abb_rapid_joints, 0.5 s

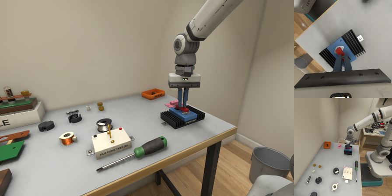R joints 12 6 121 0 52 -150, 449 -81 886, 1 0 -100, 66 75 1, 7. Torso joints 341. Base. Camera 128 344 1107, 74 -57 -35, -62 -78 -3
MoveAbsJ [11.8,6.1,121.5,0.3,52.1,-150.4], vmax, fine, tool0;
g_MoveTo 7.5;
Set_torso [341.4];
Set_base [0.0,0.0,0.0];

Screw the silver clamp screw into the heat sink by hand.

MoveAbsJ [11.9,5.9,121.7,0.3,51.8,-84.4], vmax, fine, tool0;
g_MoveTo 0.0;
